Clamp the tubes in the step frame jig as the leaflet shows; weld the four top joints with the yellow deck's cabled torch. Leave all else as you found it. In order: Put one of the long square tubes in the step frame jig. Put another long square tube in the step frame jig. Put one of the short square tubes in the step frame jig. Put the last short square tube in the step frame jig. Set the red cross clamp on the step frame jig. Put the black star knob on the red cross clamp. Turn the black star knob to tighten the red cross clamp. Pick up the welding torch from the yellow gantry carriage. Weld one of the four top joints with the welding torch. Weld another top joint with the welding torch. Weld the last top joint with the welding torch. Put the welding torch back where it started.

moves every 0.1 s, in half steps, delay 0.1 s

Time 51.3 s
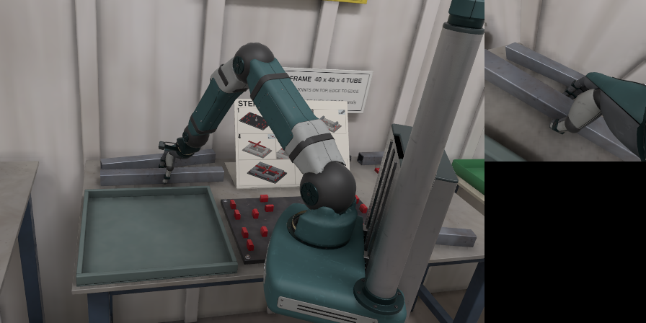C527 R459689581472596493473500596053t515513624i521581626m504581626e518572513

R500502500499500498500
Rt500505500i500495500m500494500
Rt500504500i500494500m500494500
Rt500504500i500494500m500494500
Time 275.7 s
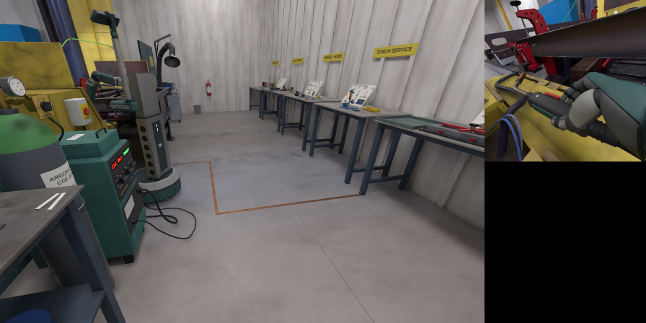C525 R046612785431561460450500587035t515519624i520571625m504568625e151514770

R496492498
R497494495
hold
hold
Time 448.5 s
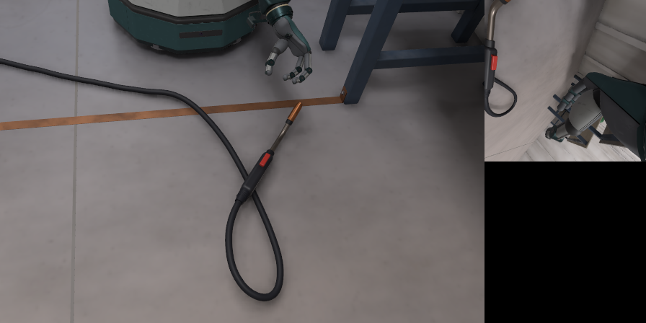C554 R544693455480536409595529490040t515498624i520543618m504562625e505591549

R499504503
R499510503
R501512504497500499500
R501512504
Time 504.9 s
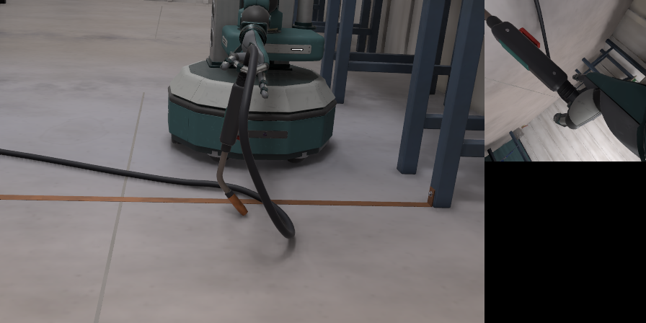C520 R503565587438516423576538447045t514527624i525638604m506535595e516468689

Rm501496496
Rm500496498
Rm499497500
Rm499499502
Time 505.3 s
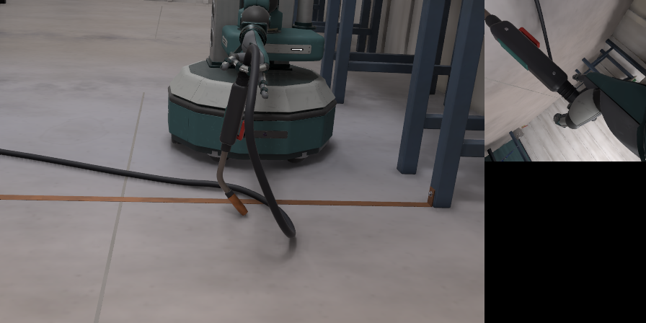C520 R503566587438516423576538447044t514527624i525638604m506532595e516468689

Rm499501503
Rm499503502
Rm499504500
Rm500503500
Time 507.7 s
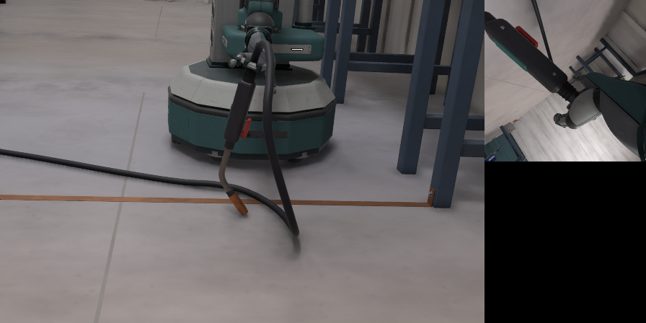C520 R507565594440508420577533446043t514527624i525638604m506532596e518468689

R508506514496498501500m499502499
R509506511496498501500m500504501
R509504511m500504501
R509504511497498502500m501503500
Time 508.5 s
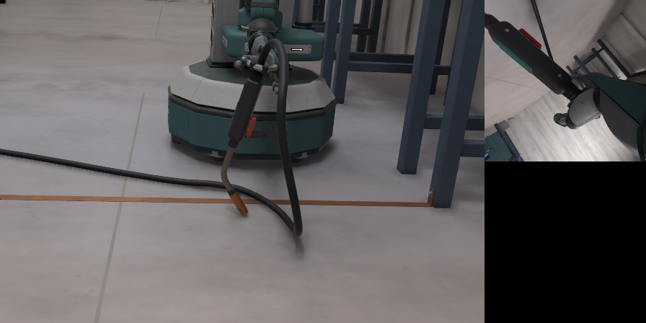C520 R510566598442503418578532446045t514527624i525638604m506535596e519469688

R509504511497498502500m499496499
R507506509497498502500m499496499
R507508509m499497498
R507506509500498503500m499499498
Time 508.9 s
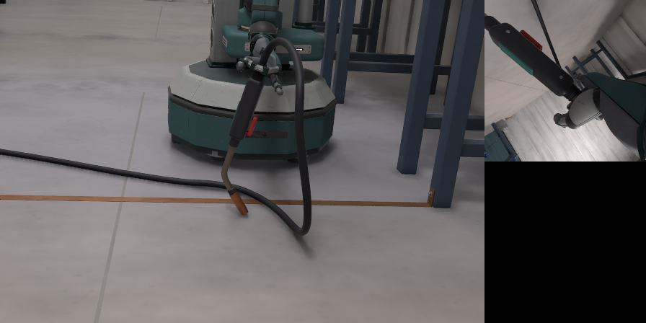C520 R512567600443501418578532447043t514527624i525638604m505532596e519469687

R507506509498498504500m500501499
R507506509m501504500
R509506508498498501500m501504501
R509506508500498503500m501504501
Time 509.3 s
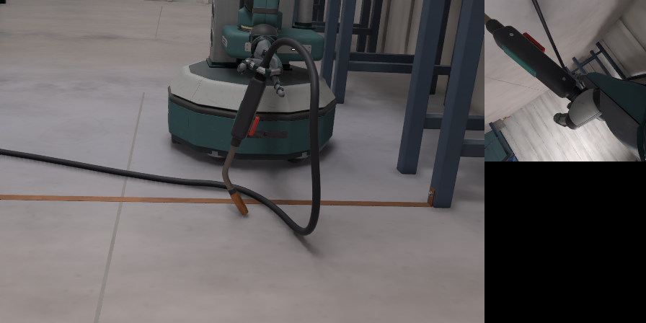C520 R513568602444499417578533447046t514526624i525638604m506536596e520470686

R509506508498498504500m501501501
R507506509m500498500
R509506511498498501500m499496499
R510506510500498503500m499496499
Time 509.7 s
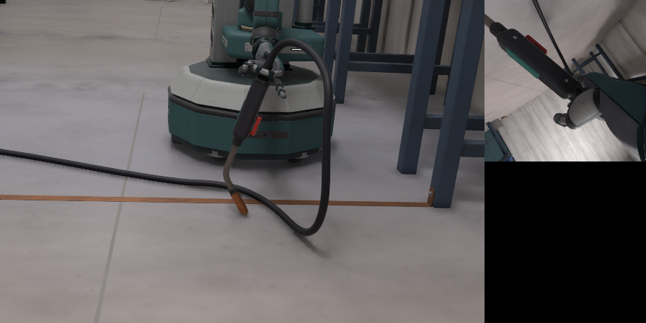C520 R514569604446498416579534448045t514527624i525638604m506536597e520471685

R509506508498498504500m499496499
R507506509m499496498
R507506509498498501500m500497497
Rm500499496
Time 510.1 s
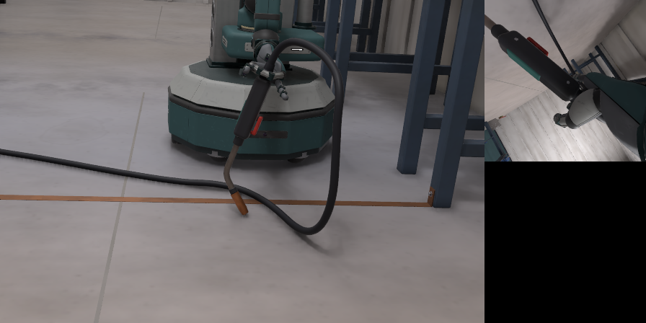C520 R515570605447496415579535449044t514527624i525638604m505532596e521472684

Rm501501498
Rm501503500
Rm501504502
Rm500504503
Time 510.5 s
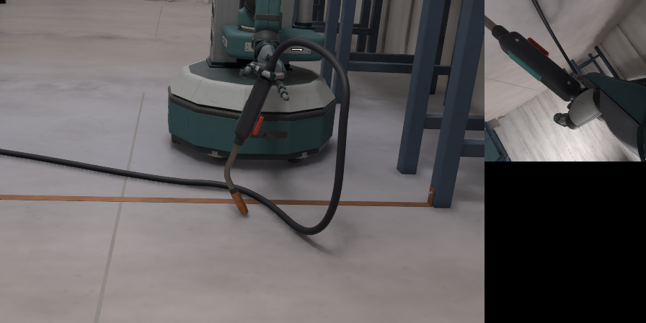C520 R516570606447496415579535449046t514526624i525638604m506536596e521472683

R503500500m500502503
Rm500498501
Rm499496499
Rm499496499
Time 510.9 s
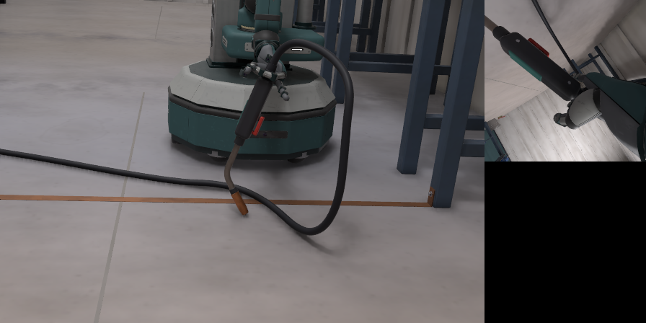C520 R516570606447496415579535449045t514527624i525638604m505536598e521472683

Rm500500503
Rm500504505
Rm500505506
Rm500505506
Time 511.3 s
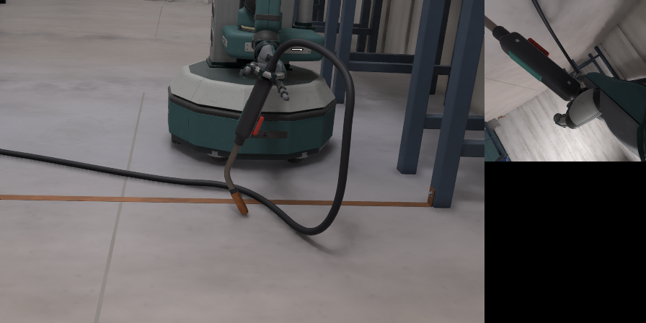C520 R516570606447496415579535449047t514527624i525638604m505540604e521472683

Rm500505505
Rm500502503
Rm500498501
Rm501496498
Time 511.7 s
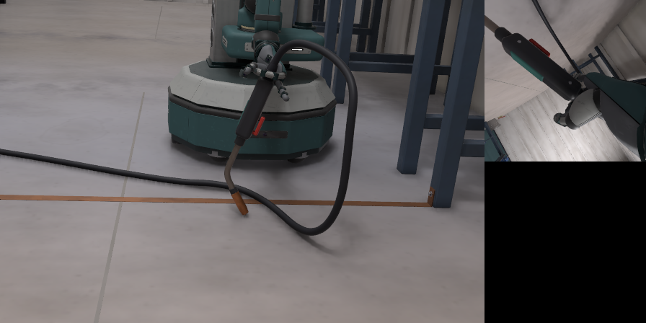C520 R516570606447496415579535449049t514527624i525638604m505543609e521472683

Rm501495496
Rm500495494
Rm501495494
Rm500496495
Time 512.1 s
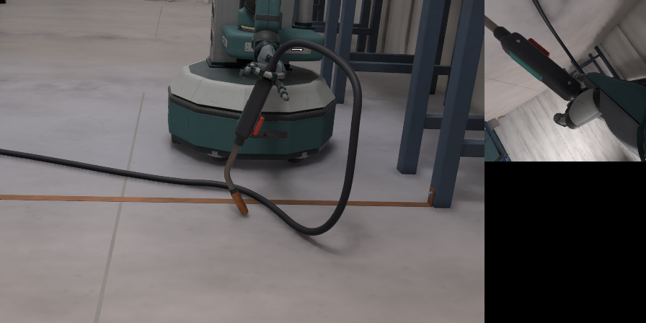C520 R516570606447496415579535449047t514527624i525638604m506538603e521472683

Rm499498498
Rm499500502
Rm500503504
Rm500505505
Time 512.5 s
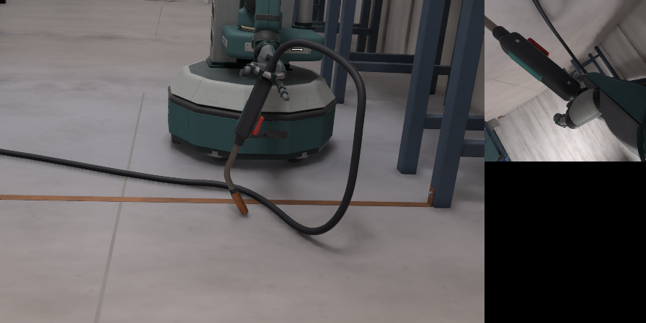C520 R516570606447496415579535449047t514527624i525638604m505538604e521472683

Rm500505505
Rm500504503
R504504502498498501500m500499500
R508508504496498501500m500495496
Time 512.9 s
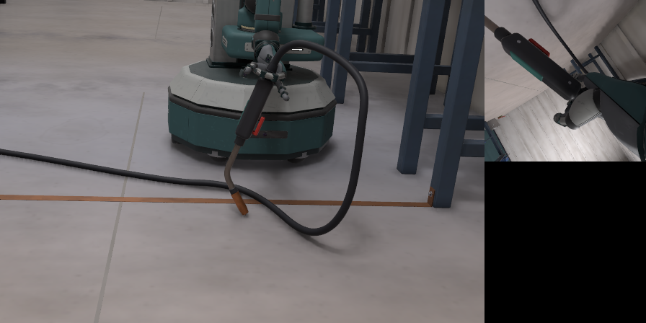C520 R516571606447495415579534449049t514526624i525638604m505543609e521473683

R508514504493498501500m500495495
R506514505m501495494
R506514505497498502500m501495494
R506514505497498502500m501496496
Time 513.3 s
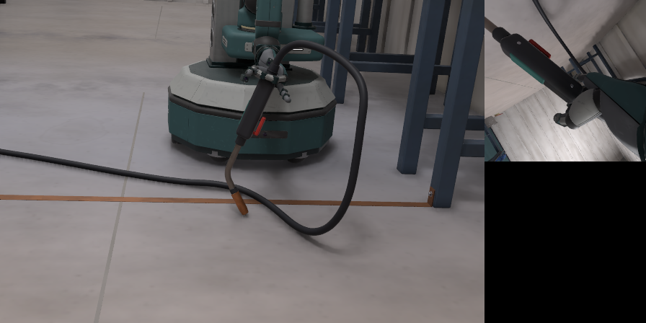C520 R517572606448491415579532448046t514527624i525638604m506537602e522476680

R508516504497498502500m501498499
R505520504498498504500m500501503
R497500500501500502500m499504505
R496496501m499505505
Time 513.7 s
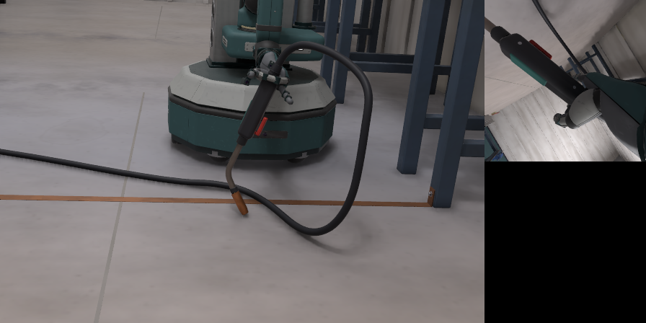C520 R518573607448491415580532448047t514527624i525638604m506539606e522477679

Rm499505503
Rm500502499
Rm501498496
Rm501495495
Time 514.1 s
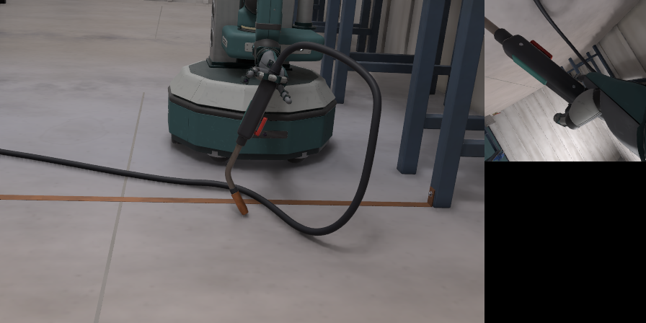C520 R517573607448491415579533448049t514526624i525638604m505543607e522477679

Rm501495496
Rm501495497
Rm500496498
Rm500496498
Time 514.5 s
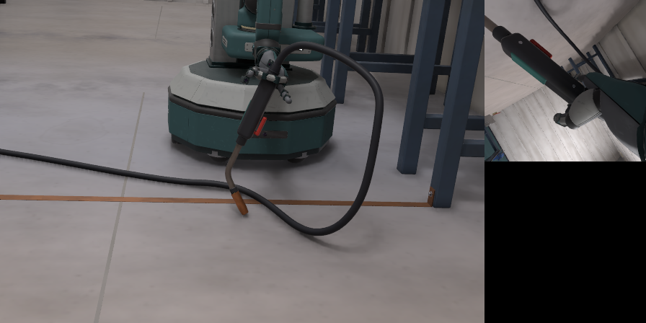C520 R517572607448491415579532448047t514527624i525638604m506539605e522476679

Rm500497499
Ri499493506m500498500
Ri498494505m499500501
Ri498493506m499502502
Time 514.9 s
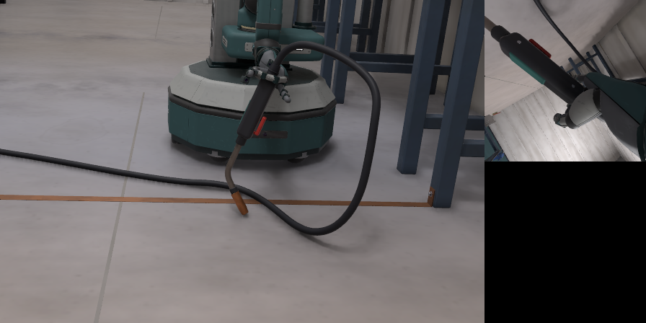C520 R517572607448491415579532448042t514527624i523630611m505538605e522476679

Ri500493505m499503501
R501504502500500503500i502493505m500504501
Ri505492505m500503499
Ri504492505m500501499
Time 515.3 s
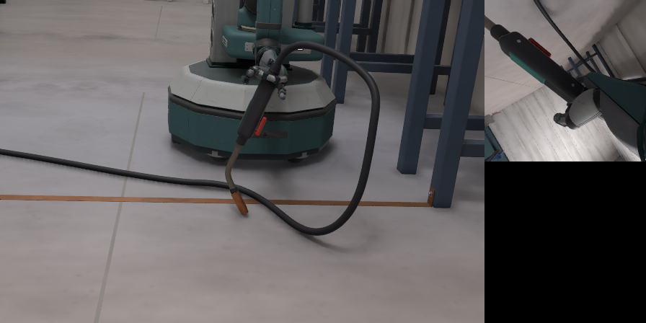C520 R518572607448490415579532448041t514527624i526622616m505542606e522476679

Ri502492504
Ri502492504
Ri502492504
Ri501491503
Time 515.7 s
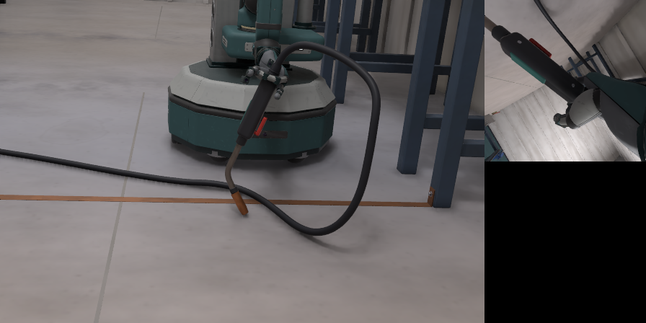C520 R517572607448490415579532448036t514526624i529612622m505542606e522476679

Ri500493503
Rt500501500i500498501
Ri495494502
Ri495495502
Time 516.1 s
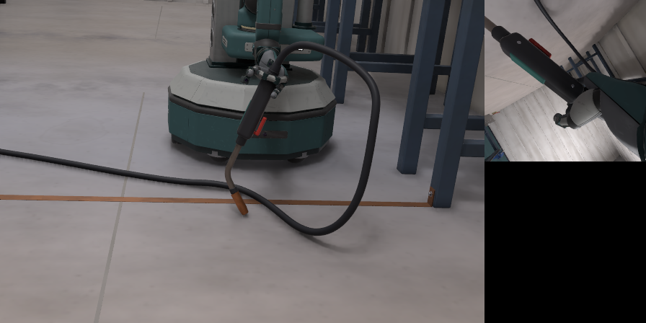C520 R517572607448490415579532448032t514527624i528606624m505542605e522477679

hold
Ri499500500
Ri500499500
Ri501499500
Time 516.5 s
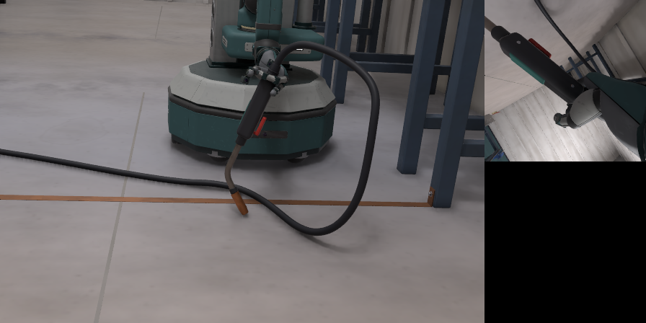C520 R517572607448490415579532448029t514528624i525603625m505541605e522477679

hold
hold
Ri500502499
hold
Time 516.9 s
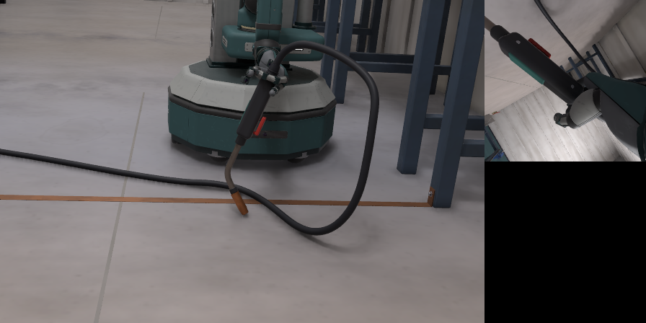C520 R517572607448490415579532448029t514528624i526602626m505541605e522477679

Rt500499500m500501501
Ri501502499
hold
Ri497504498m500501500
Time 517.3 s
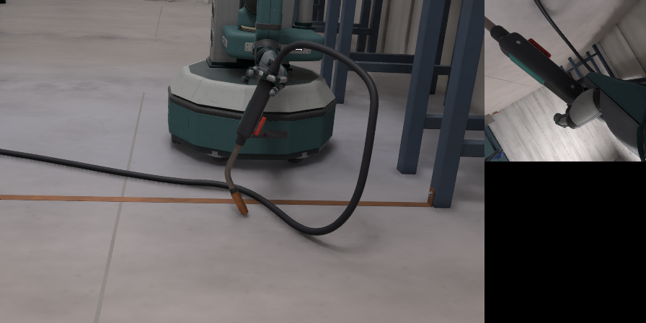C520 R517572607448490415579532448030t514527624i526602626m505541605e522477679

hold
hold
hold
Ri500503499
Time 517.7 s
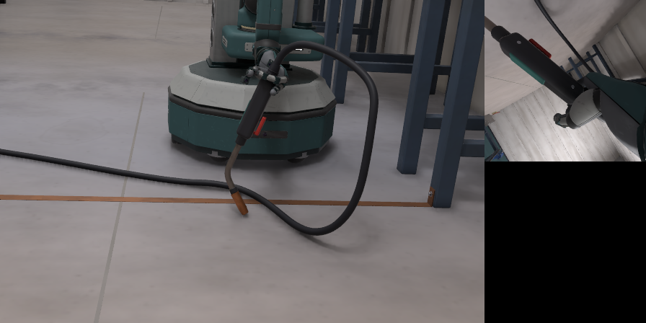C520 R517572607448490415579532448031t514527624i523603625m505541605e522477679

Ri501503499
Ri500502499
hold
Ri499502499
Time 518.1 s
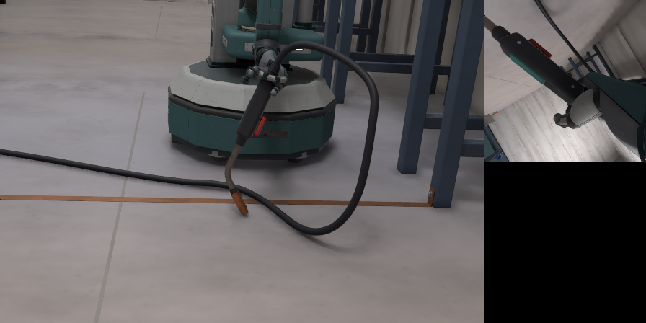C520 R517572607448490415579532448031t514527624i523604625m505542605e522477679

hold
hold
Rt500501500i500504499
hold
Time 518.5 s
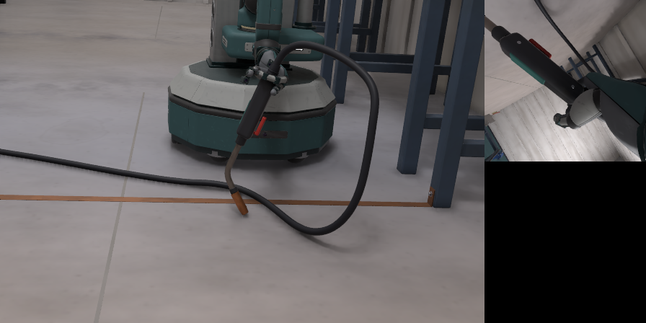C520 R517572607448490415579532448032t514527624i522605625m505542605e522477679

hold
Ri499500500
Ri500499500
Ri501500500
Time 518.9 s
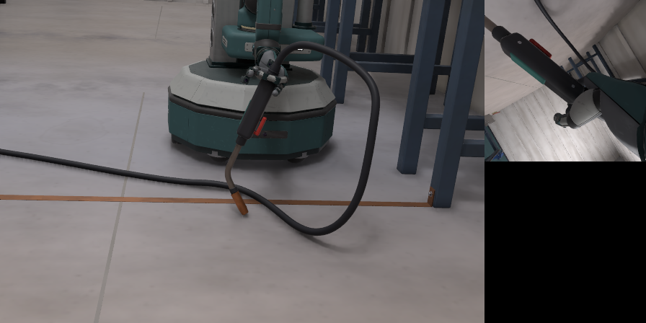C520 R517572607448490415579532448032t514527624i522607624m505542606e522477679

Ri501501499m500501500
Ri500502499
hold
hold
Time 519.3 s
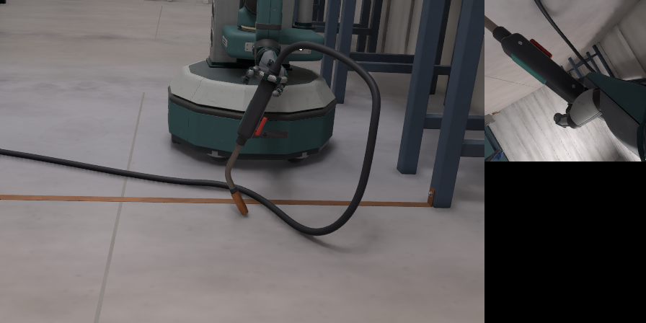C520 R517572607448490415579532448034t514527624i522609623m505544606e522477679

Ri499492502
hold
Ri500495502m500501500
Ri500500501m500501500
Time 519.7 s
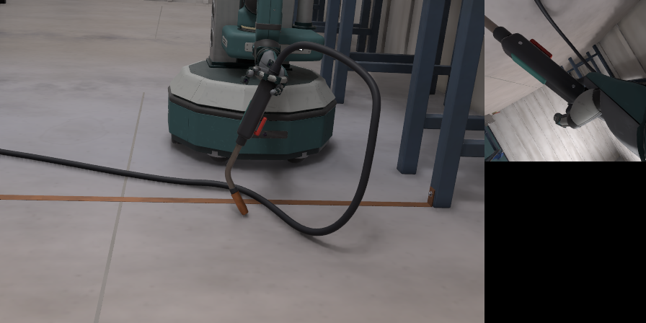C520 R517572607448490415579532448031t514527624i521602625m505544606e522477679

Rm500499500
Ri500498500m500499499
hold
Ri500500499
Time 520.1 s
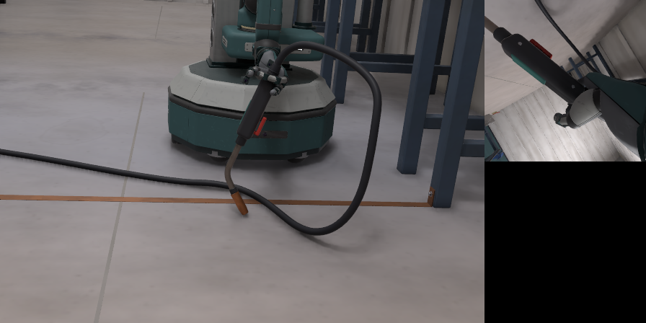C520 R517572607448490415579532448030t514528624i521601625m505544606e522477679

Ri500503499
Ri500502500m500499500
Rt500499500i499498500
Ri499496501m500498499
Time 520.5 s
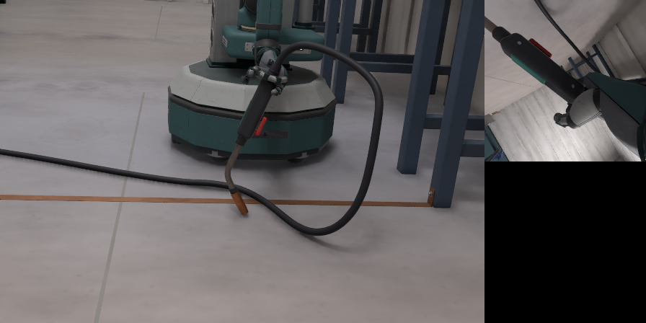C520 R517572607448490415579532448031t514527624i521603624m505544606e522477679

Ri500496500m500501500
Ri501491501
Ri502491501
Ri503491501
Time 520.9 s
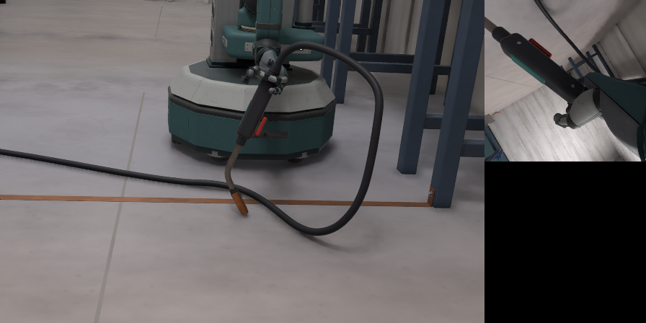C520 R517572607448490415579532448028t514527624i522594625m505545607e522477679

Ri503491501
Ri503491500
Ri502491500
Ri502491500
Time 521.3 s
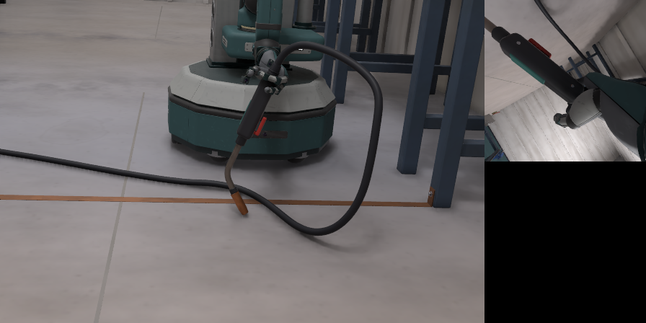C520 R517572607448490415579532448023t514527624i526585626m505545606e522477679

Ri500491499
Ri499492499
Ri497492499
Ri496492498
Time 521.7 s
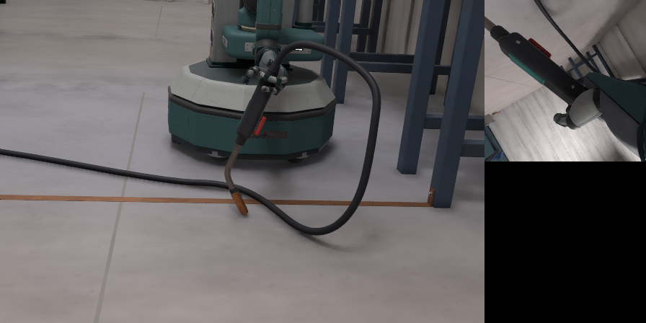C520 R517572607448490415579532448019t514527624i525575625m505545607e522477679

Ri497492498
Ri498492498
Ri499492498m500501500
Ri500492498
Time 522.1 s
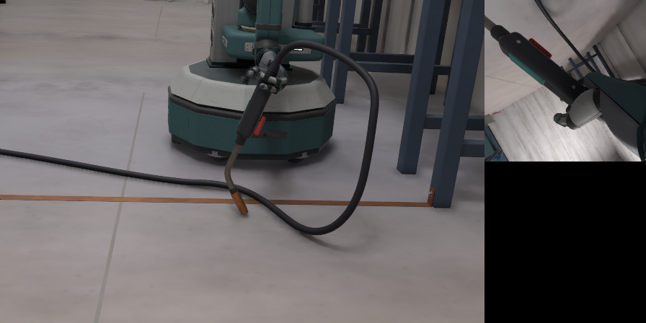C520 R517573607448490415579533448015t514527624i522567622m505546607e522477679

Ri501492497
Ri501492497
Ri501492497
Ri500493497
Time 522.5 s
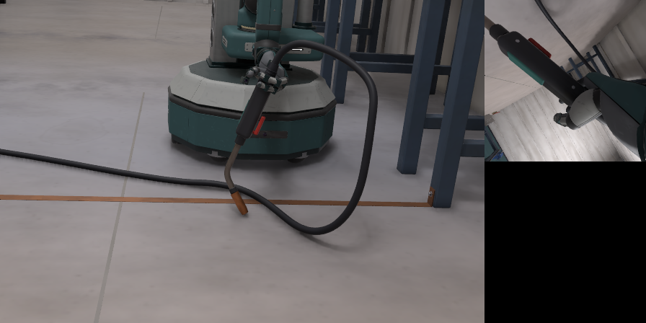C520 R517573607448490415579533448011t514527624i523558619m505546607e522477679

Ri499493496
hold
Ri498494497
Ri499496499
